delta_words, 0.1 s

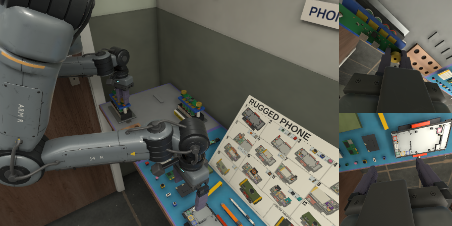R 46 571 390, 0 100 0, 51 0 -86, 94. L -219 588 880, -3 100 -5, 87 0 -49, 23. Base. Camera 1497, -1 60 80, 100 2 0

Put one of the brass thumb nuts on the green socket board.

R right 0 L left 1 near 1 cw 3 open 15 B500500500
